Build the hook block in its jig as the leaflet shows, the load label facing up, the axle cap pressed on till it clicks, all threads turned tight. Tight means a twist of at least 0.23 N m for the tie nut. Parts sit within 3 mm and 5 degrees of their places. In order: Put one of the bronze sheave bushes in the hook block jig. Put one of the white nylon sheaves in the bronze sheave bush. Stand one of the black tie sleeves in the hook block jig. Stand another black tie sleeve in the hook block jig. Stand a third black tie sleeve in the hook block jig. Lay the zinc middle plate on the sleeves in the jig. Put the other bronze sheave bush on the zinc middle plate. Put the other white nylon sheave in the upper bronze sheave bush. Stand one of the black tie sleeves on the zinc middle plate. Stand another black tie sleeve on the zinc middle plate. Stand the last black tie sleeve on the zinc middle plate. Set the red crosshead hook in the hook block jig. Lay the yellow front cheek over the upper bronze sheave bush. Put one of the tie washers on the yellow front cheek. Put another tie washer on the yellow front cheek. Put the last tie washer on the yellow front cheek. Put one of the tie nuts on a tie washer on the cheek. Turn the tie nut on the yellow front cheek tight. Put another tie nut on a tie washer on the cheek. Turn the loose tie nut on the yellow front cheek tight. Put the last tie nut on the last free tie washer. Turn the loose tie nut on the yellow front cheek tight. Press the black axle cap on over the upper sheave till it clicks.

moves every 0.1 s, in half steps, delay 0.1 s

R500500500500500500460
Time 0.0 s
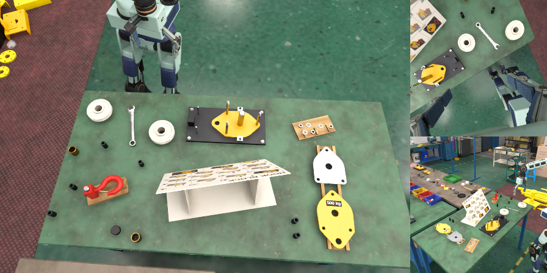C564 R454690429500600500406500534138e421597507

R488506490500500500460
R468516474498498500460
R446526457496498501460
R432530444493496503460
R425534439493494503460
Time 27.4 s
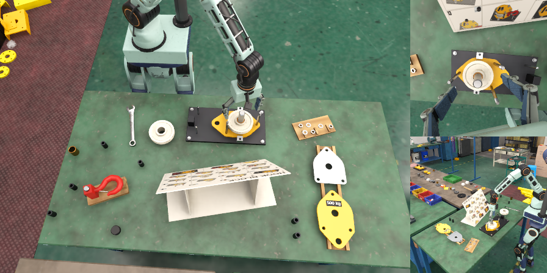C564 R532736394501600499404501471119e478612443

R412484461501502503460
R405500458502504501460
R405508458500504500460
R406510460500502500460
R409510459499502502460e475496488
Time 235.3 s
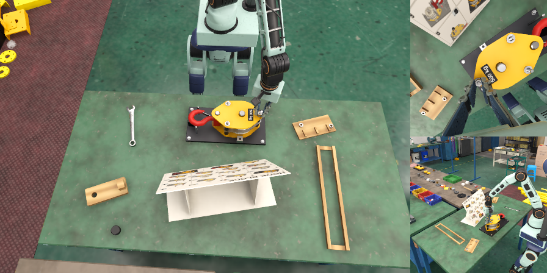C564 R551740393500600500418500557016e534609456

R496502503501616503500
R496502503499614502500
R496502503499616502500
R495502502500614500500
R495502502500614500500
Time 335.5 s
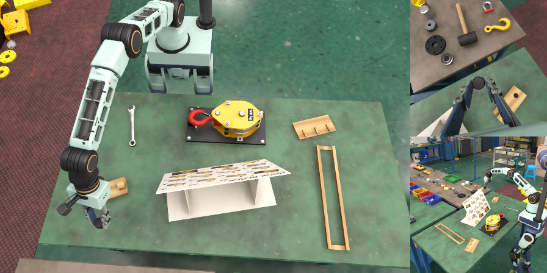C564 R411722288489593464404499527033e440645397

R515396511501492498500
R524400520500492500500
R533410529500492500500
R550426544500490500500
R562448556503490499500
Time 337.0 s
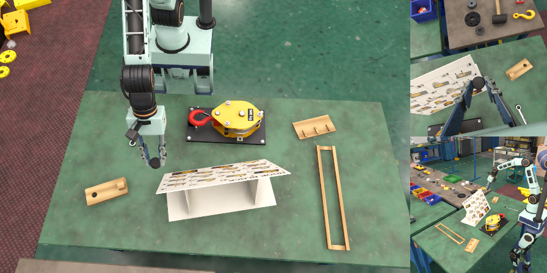C564 R461701332500592462400500499033e458602440

R575524569500490500500
R575524571501490498500
R575522569503488499500
R577522570503488499500
R577524570502490501500
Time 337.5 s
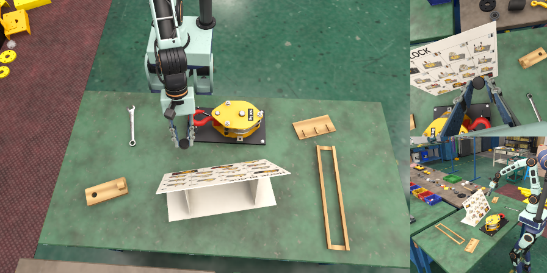C564 R480706349503592462400499490033e462599450

R577524570500490500500
R577524570501490498500
R575524569501492498500
R575524569502492501500
R575524569502492501500
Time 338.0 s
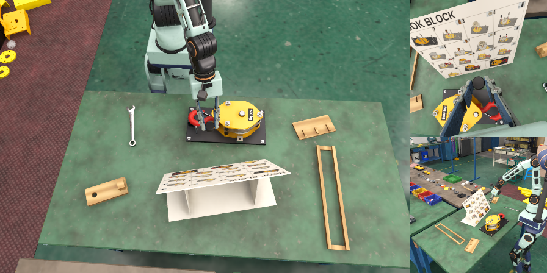C564 R502713368506592462402499482033e466597458

R575524569503492499500
R575524569501492498500
R575528569501492498500
R574536569501492498500
R568546561501494498500
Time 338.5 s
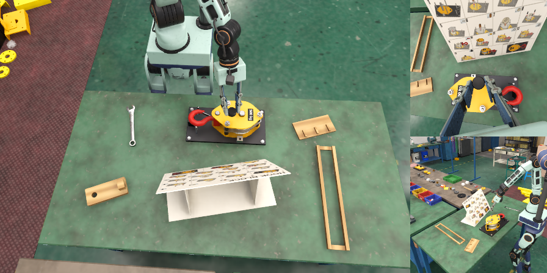C564 R525721389509592463403499474033e472597459

R557554552503496499500
R535556532503496499500
R514550513
R501528503
R500508500
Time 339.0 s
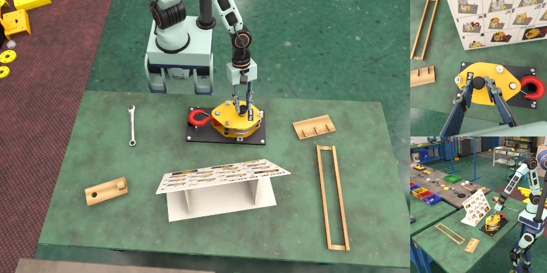C564 R533734396510593464404500472033e480600452

hold
hold
R498512499
R496522498
R498524499
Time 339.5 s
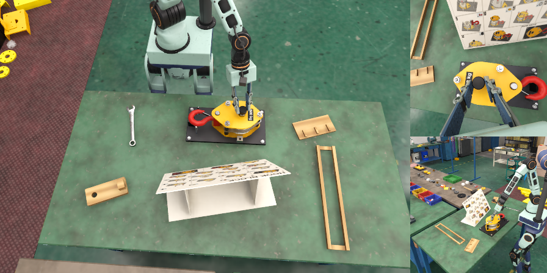C564 R533736396510593464404500472033e481600451

R500520500
R499518502
R500516500
R500516500
R500518500
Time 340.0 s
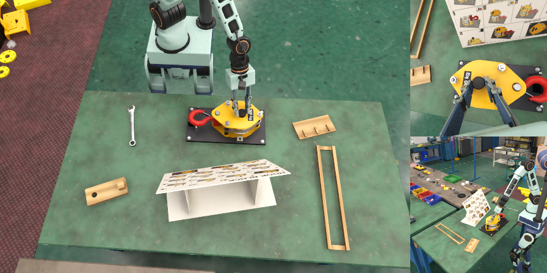C564 R533740395511592463404500472033e485602448

R500520500
hold
hold
R500512500
R500506500
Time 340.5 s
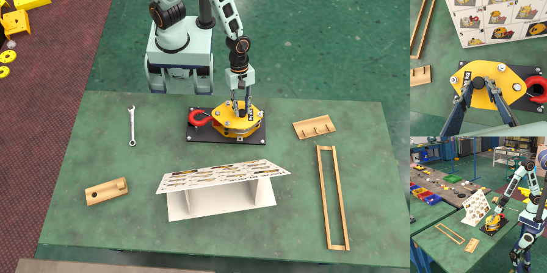C564 R533740395511592463404500472033e486602448

R500500500
R500494500
R500492500
hold
hold
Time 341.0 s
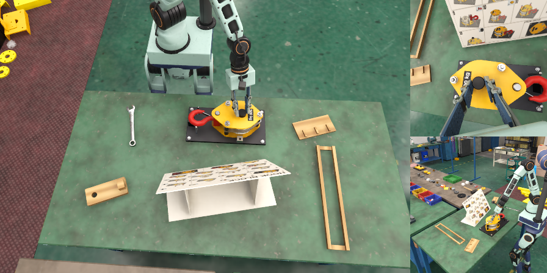C564 R533740395510593464404500472033e485602448

R500492500497500501510
hold
R498498504500500500500
hold
R500498500
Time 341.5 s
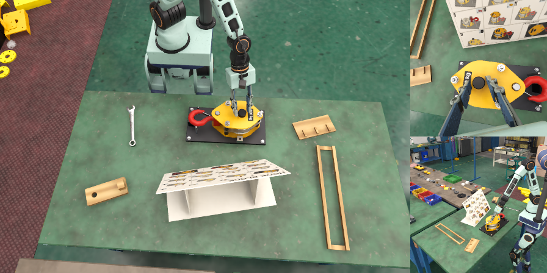C564 R533739396510592463404500472043e484602449

R500474500
R501446498
R501422494
R502412492500498500527
R503426495
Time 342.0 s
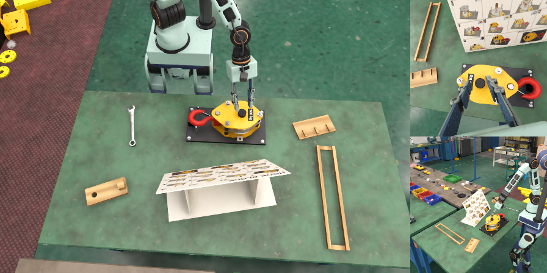C564 R533726395511592463404500472043e477599455

R501446498
R501474498
hold
hold
hold
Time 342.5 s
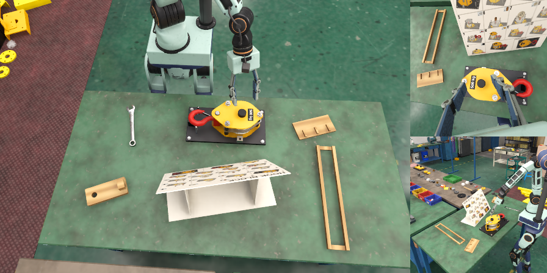C564 R533716395511593464404500471070e472597463

hold
hold
hold
hold
hold
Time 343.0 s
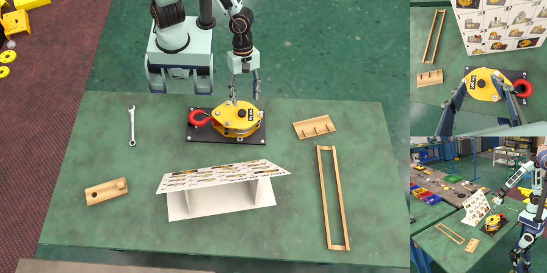C564 R533716395511593464404500471070e472597463

hold
hold
hold
hold
hold
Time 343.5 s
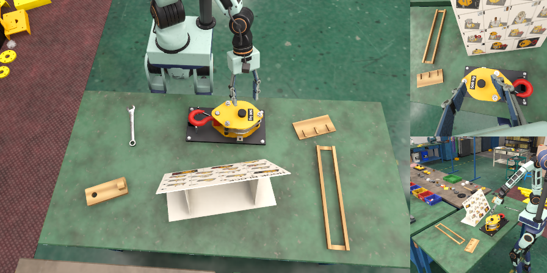C564 R533716395511593464404500471070e472597463

done
